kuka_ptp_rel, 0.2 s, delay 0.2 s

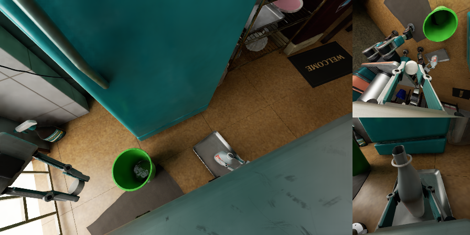R joints 33 24 -65 28 -115 -73 16, 304 -329 116, 79 36 -49, 42 -91 0, 51. L joints 90 58 -49 132 -112 118 86, 406 217 635, -49 -35 -80, 78 -59 -22, 33. Torso joints 18. Camera 332 -22 1032, 33 -15 -93, -40 -92 0

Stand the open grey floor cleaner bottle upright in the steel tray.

R: PTP_REL {A1 -3.09, A2 3.26, A3 0.72, A4 5.62, A5 0.97, A6 0.32, A7 -2.34}
R: GRIP(93.3)
L: PTP_REL {A1 -4.74, A2 -3.74, A3 -0.11, A4 -1.88, A5 -0.94, A6 -6.92, A7 -1.60}
L: GRIP(24.3)
